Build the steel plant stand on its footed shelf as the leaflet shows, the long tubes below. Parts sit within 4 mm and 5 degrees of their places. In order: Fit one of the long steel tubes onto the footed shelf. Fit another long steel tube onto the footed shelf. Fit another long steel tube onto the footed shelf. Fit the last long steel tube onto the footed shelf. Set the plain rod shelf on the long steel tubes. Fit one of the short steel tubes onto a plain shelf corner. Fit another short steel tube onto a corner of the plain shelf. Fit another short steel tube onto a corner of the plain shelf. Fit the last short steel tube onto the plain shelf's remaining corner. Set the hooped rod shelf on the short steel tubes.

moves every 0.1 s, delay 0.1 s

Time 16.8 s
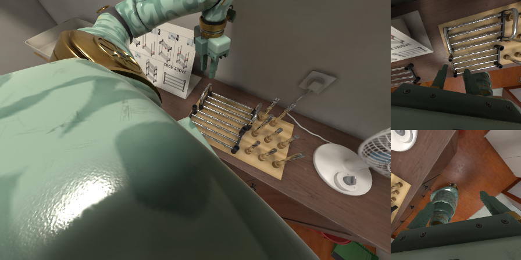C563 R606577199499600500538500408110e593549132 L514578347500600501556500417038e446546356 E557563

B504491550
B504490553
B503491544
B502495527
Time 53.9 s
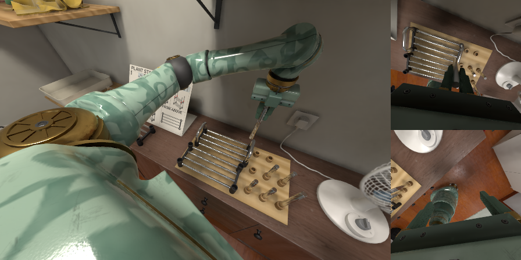C549 R610582216499600500556500417110e611554149 L554574332505600508591499459015e481541345 E546549

L447495513500505501500e450499510
L447496514500505501500e449499506
L447497515500505501500e446499503
L446498515499505501500e445500499
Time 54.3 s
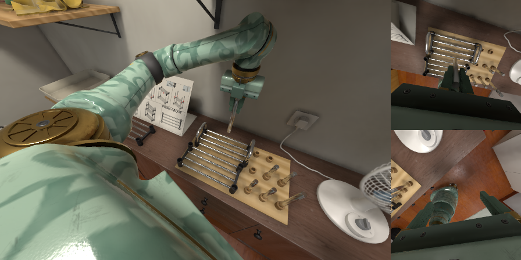C549 R610582216499600500556500417110e612554149 L531572338505600508588499452015e459541348 E546549

L447498516499505501500e445500494
L447498517500505501500e446499490
L447498517500505501500
L447499518500505501500
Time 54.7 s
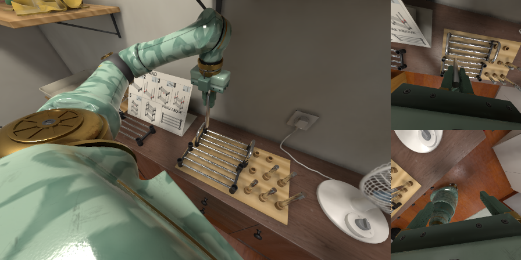C549 R610582216499600500556500417110e612554149 L509571345505600508584500446015e435540344 E546549

L448499519500505500500
L448499519500505500500
L448499519500505501500
L448499519500505501500
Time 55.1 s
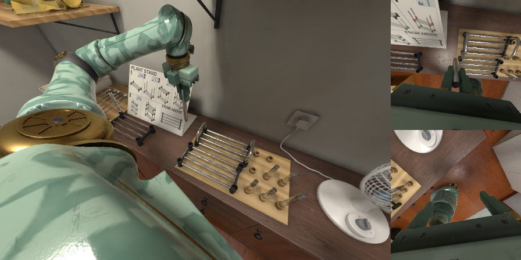C549 R610582216499600500556500417110e612554149 L487571353506600507579500439015e413535333 E546549

L449501519500504500500
L449503520500504500500
L449505520501504500500
L450509519501504500500
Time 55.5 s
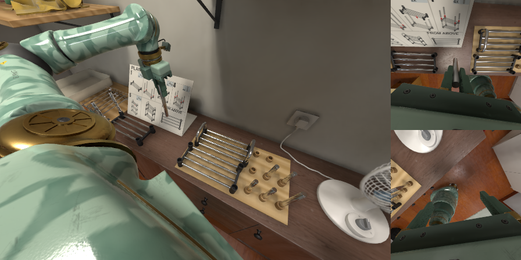C549 R610582216499600500556500417110e612554149 L465572362506600506575499434015e399526319 E546549

L453516517501504500500
L457524515500504501500e488501483
L467531510500503501500e492505489
L479533506501503500500
